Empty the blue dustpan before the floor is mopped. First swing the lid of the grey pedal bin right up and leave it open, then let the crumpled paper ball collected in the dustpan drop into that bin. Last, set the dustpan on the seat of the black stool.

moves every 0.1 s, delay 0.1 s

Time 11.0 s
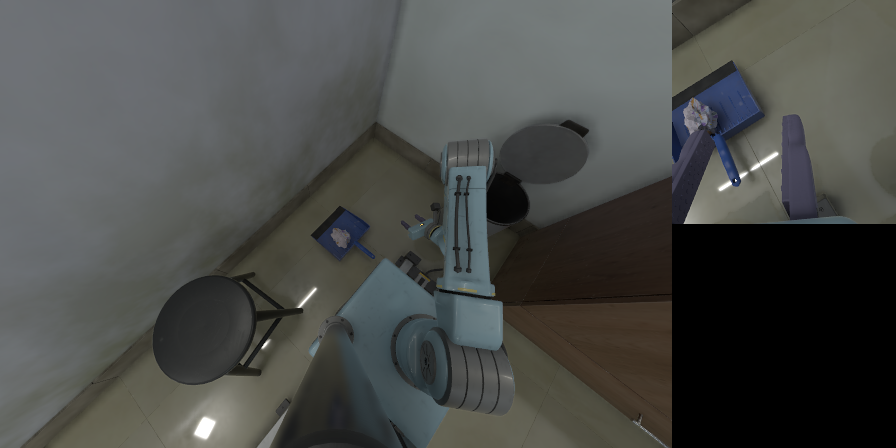C568 R576710337464557574590500544052e572606327

R458535486500486500500
R459535487500487500500
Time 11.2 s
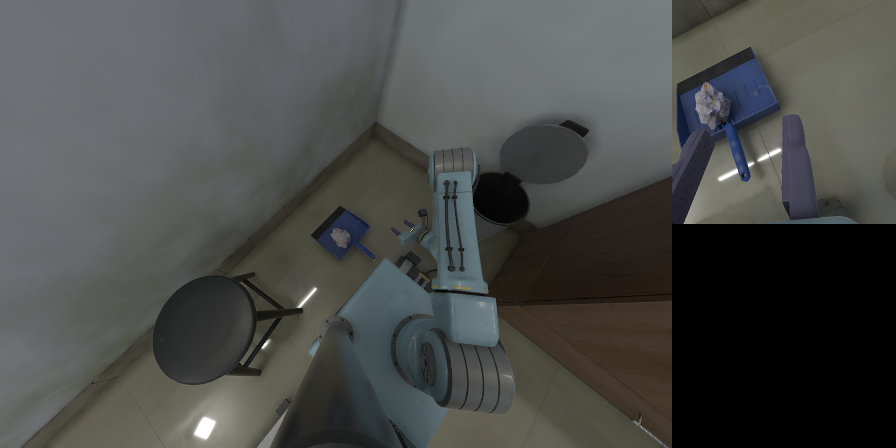C568 R567718334457557570585499553052e568613328

R460537487499488500500
R463537487499488500500
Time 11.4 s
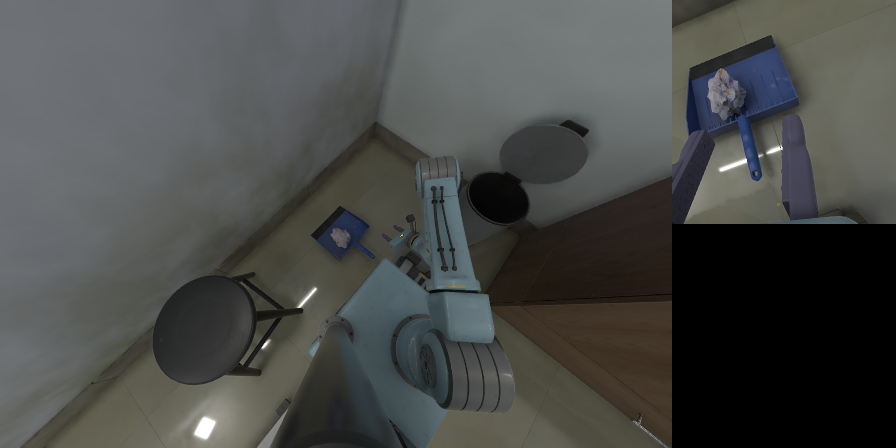C568 R557725332450557566579499561052e563622328

R467537488500489500500
R473535491500491500500
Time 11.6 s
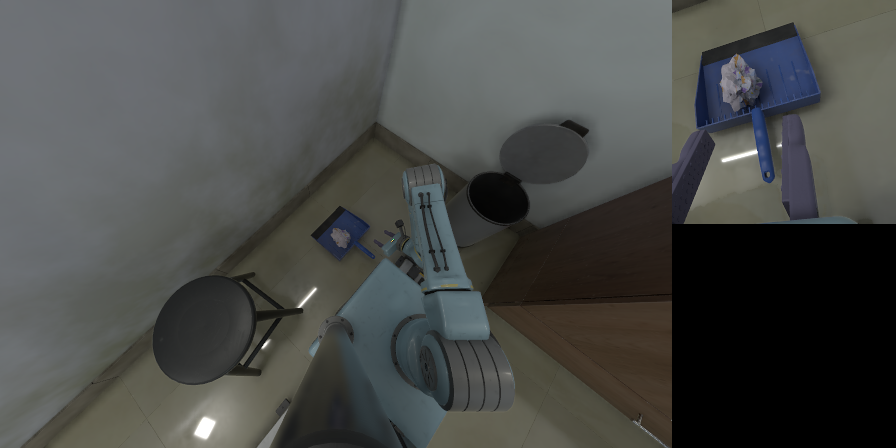C568 R549734329444557560573500568052e557630327

R482529494500494500500
R492520497
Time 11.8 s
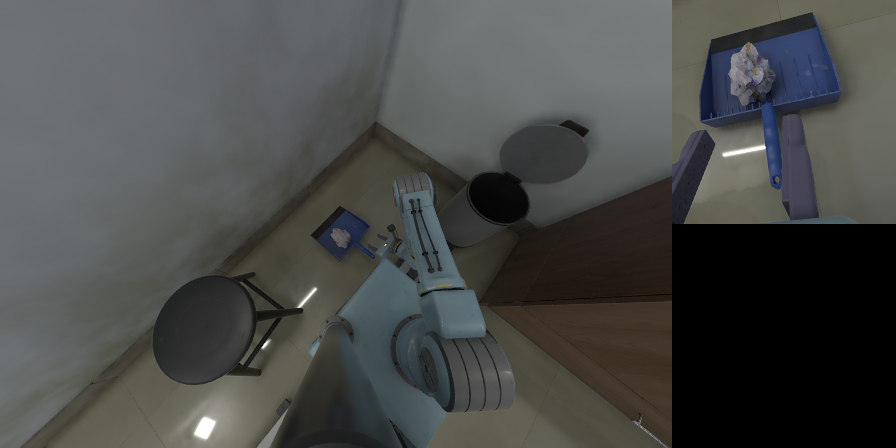C568 R544741327441557557569499572052e553637326

R497511499499499500500
hold
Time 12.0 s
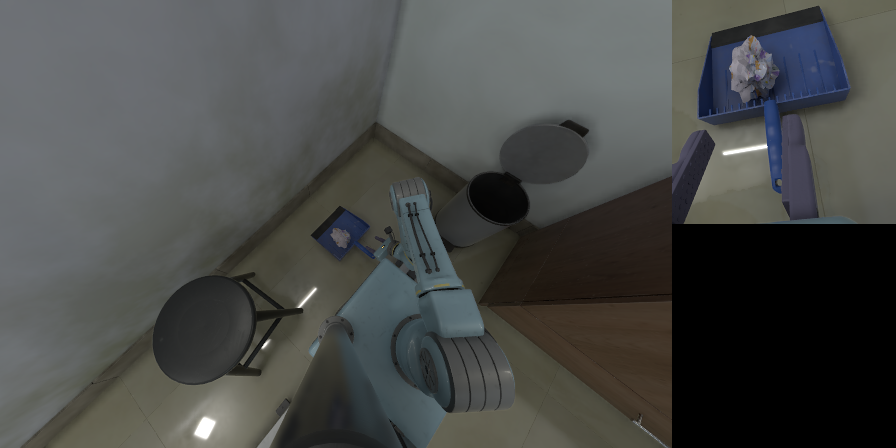C568 R543745327440557557568499573052e551642325

hold
hold
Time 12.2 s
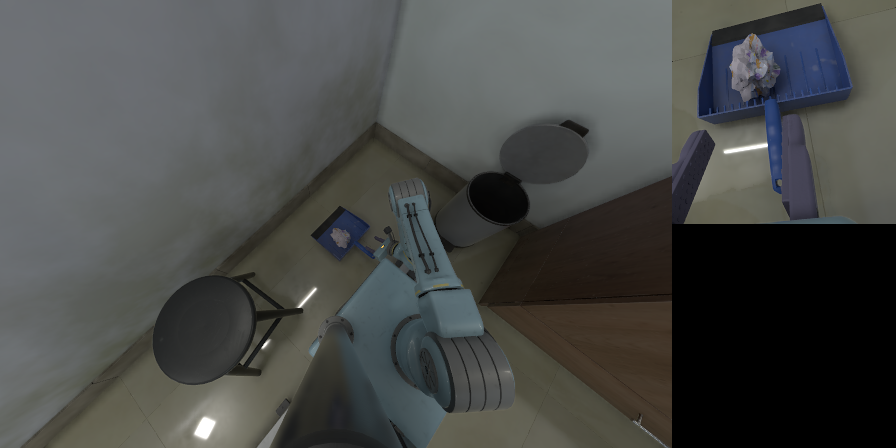C568 R543745327440557556568500573052e551642324

R500502500
R500509500e501509500
R500517500e501517500
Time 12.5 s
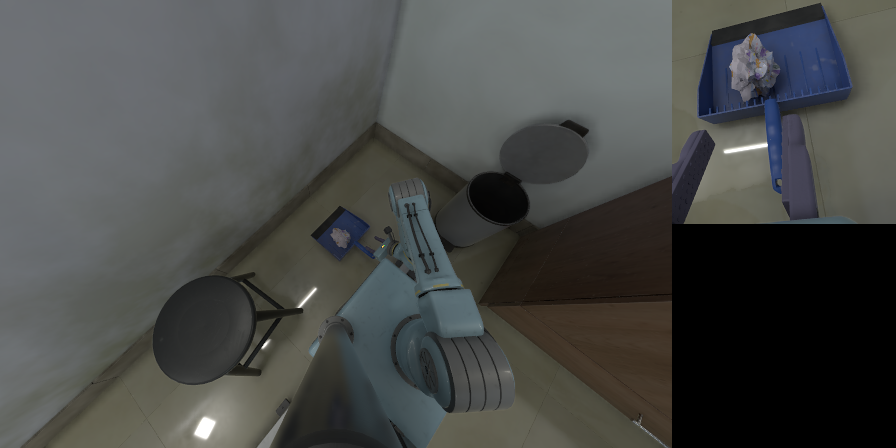C568 R543746327440557556568500573052e551642324

R500523499e501523499
R500522500e500522499
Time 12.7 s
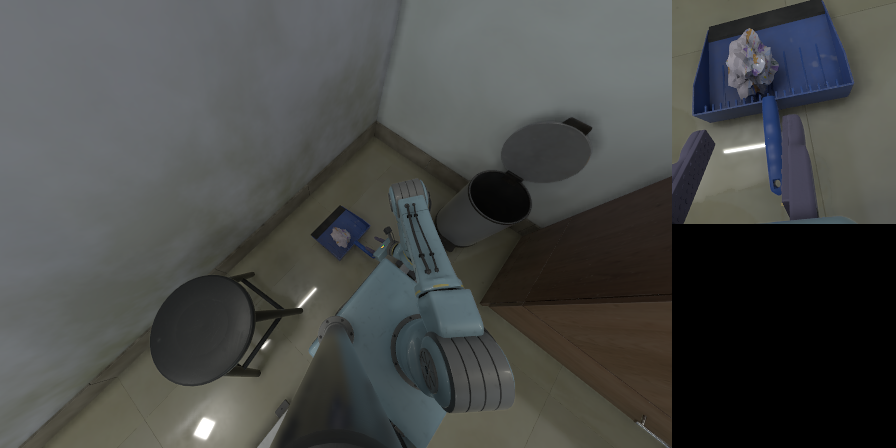C568 R543746327440557556568500573052e551643324

R500521500e500521500
R500520500e500521500
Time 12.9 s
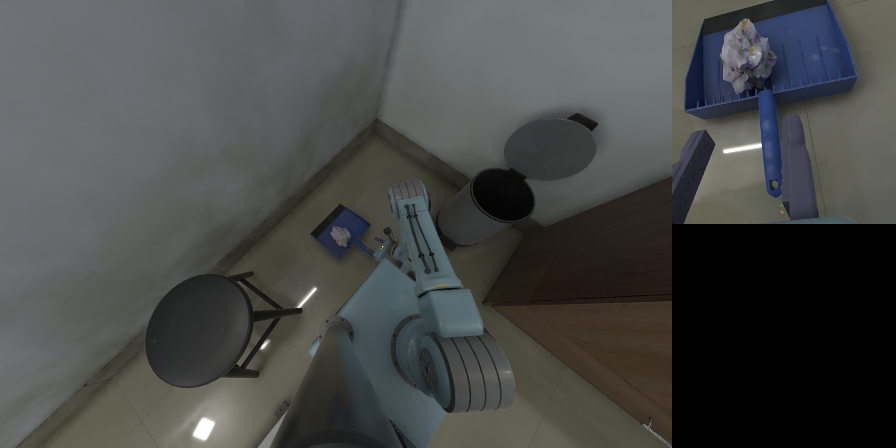C568 R543747327440557556568500573052e551644324

R500516500e500517501
R500509500e500509502
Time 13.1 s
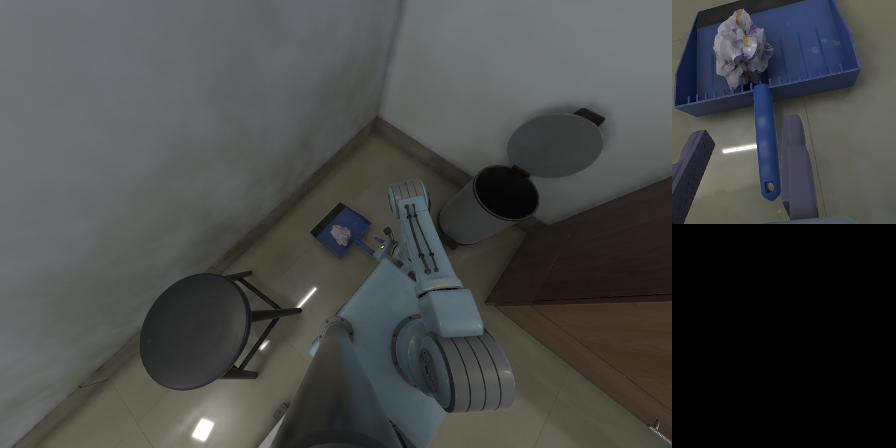C568 R543747326440557556568500573052e551643324

R500502500
hold
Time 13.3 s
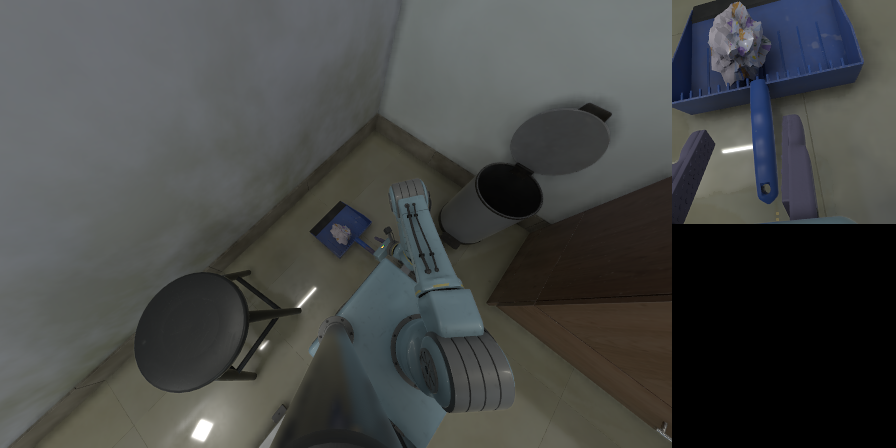C569 R543745326440557556568500573052e551642324

hold
hold
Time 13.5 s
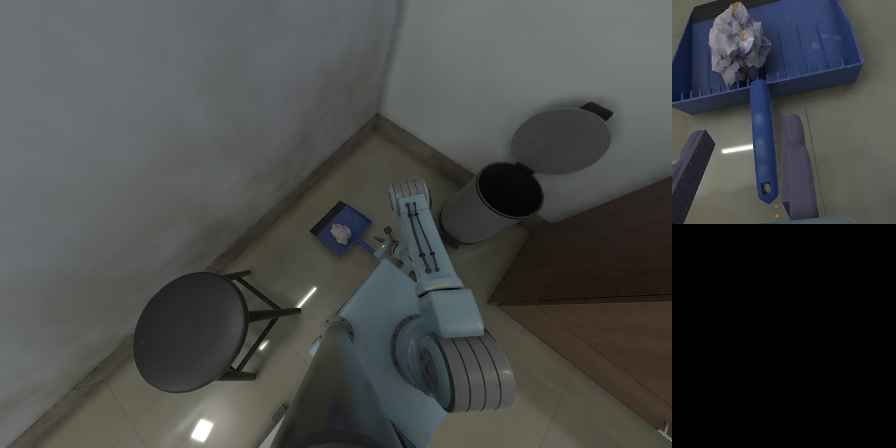C568 R543745327440557556568500573052e551642325

R498510498500500499500
R495520496499500498500
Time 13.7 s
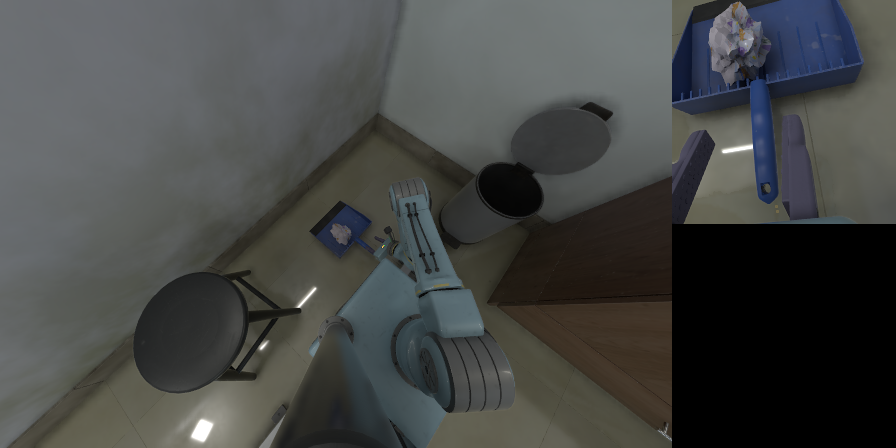C568 R543745327440557556568500573052e551642325

R492527495498500498500
R491530496498500498500
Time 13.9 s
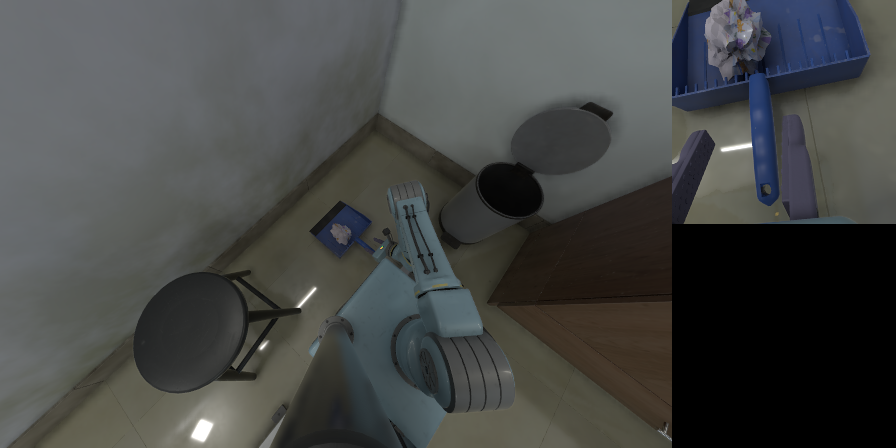C568 R542749326441559555568499573052e550645323

R491530497498499498500
R492526500
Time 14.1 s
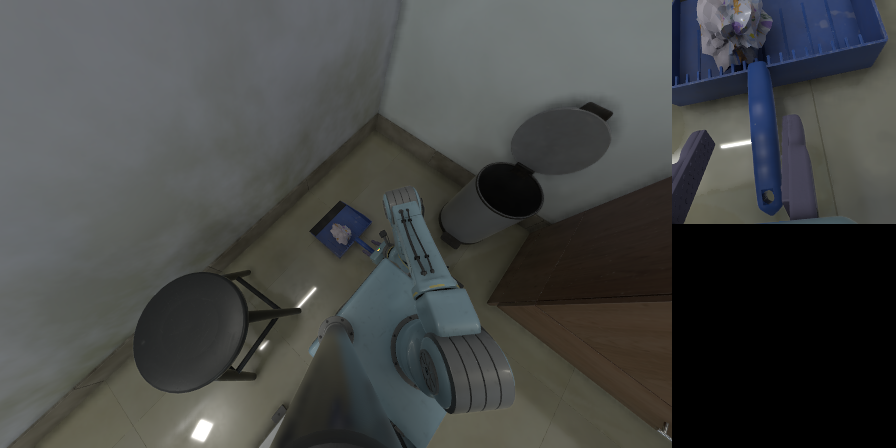C568 R540756325442560555568500573052e547650321

R493519502
R494515502
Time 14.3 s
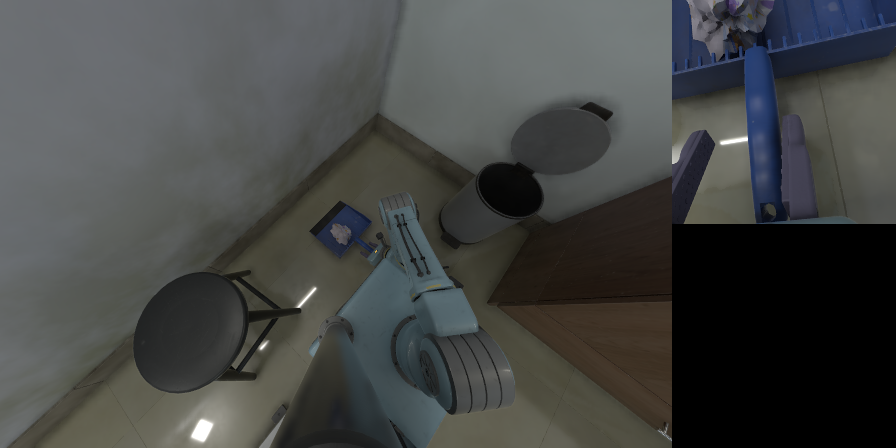C568 R538762325442561553567499574052e545655319

R497508502
hold
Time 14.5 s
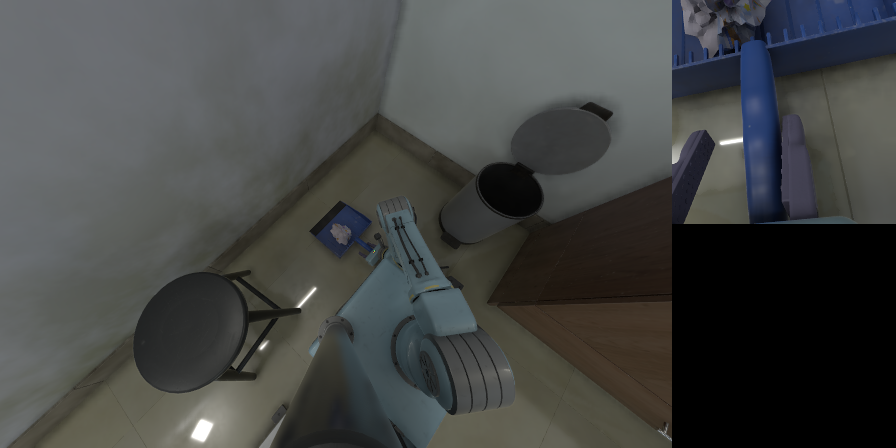C568 R537765325442561553567499574052e544658318

R500500500
hold
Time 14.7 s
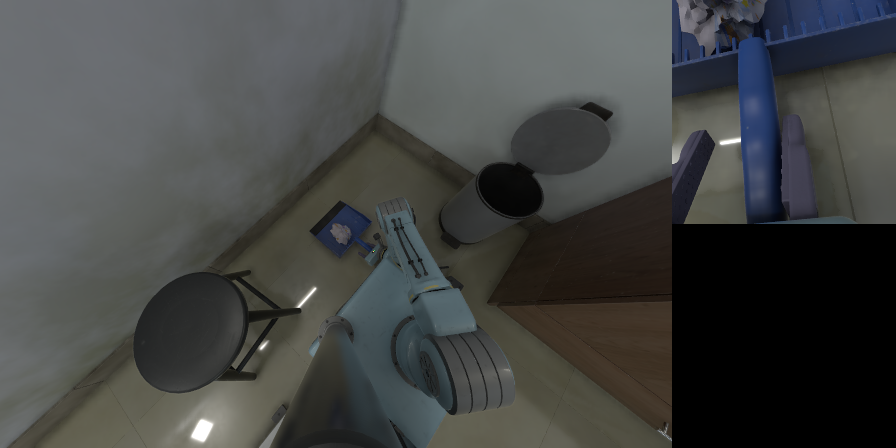C568 R536766325442561553567500574052e544658318

R500500500500500500460
R499500499500500500460
R499501498500500500460
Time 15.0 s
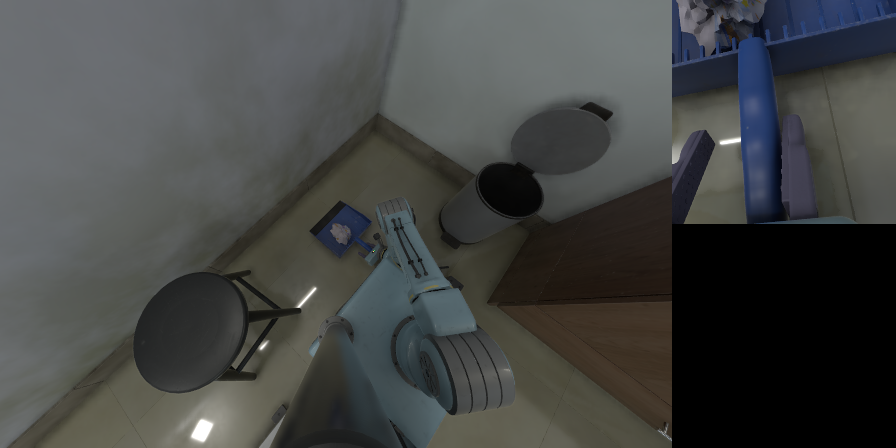C568 R536765325442562553567500574052e544658318

R499501498500500500460
R499500499500500500469
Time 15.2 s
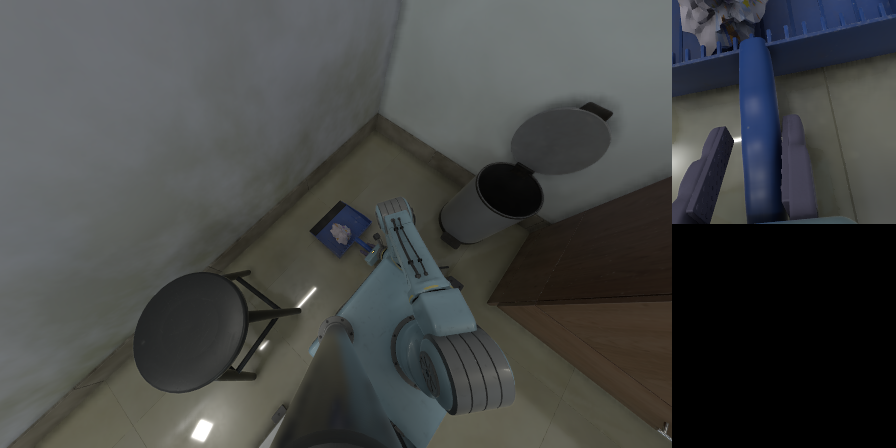C568 R536766325442562553567500574031e544658318

R499500500
R499498500
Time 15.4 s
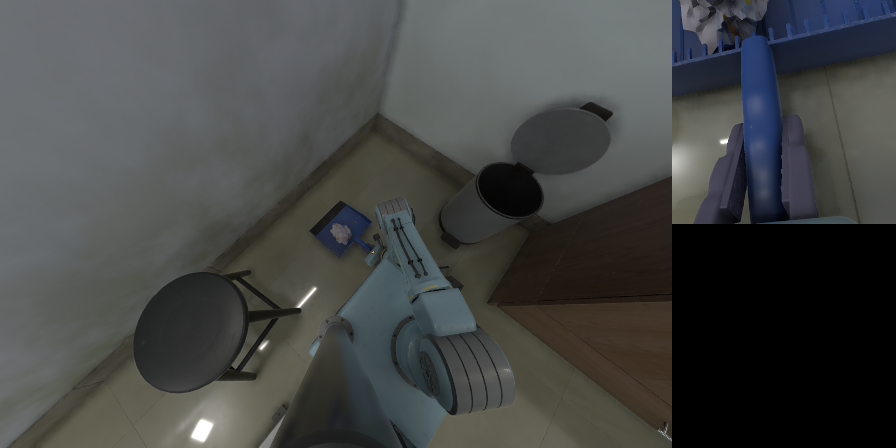C568 R536766325442562553567500574022e544658318

R499490500501500501500
R499480501502500502500
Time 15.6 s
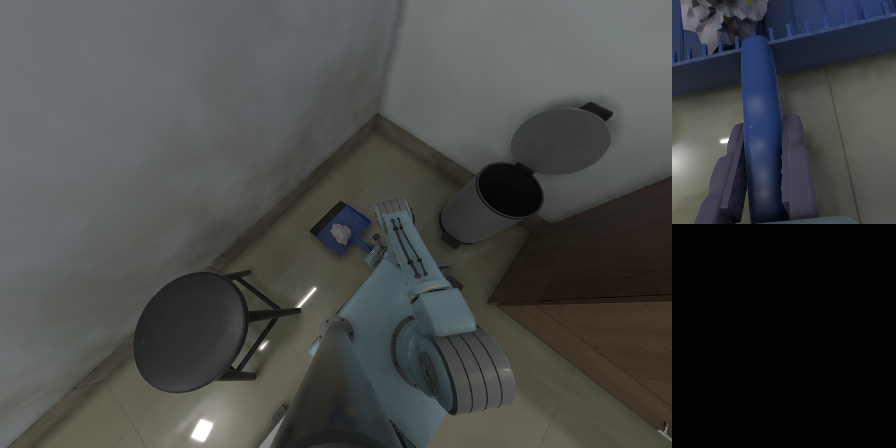C568 R536765325442562553567500574021e543658318

R500471501503500503500
R500466501503500503500
